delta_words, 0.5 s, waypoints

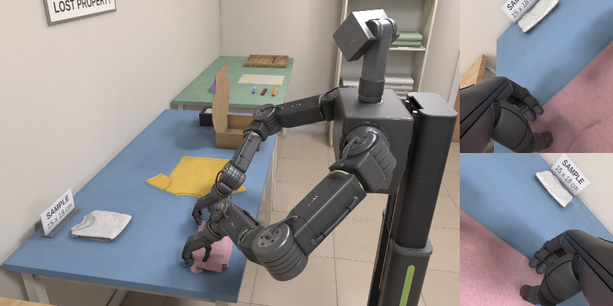R -96 804 1149, 0 100 0, -99 0 12, 24, tips 12 21 104, 18 58 105, 3 58 106, -10 58 102, -23 60 92. L -105 804 955, 0 100 0, 99 0 -12, 24, tips 13 -21 104, 17 -58 105, 3 -58 105, -11 -58 102, -23 -60 92. Base. Camera 821, 0 42 91, 100 1 0

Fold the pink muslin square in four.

R down 4 tipaway 0 open 1t500500501i500500500m500500500r500500500l500500500 L left 1 down 4 tipaway 0 open 1t500500500i500500500m500500500r500500500l500500500 B500500500
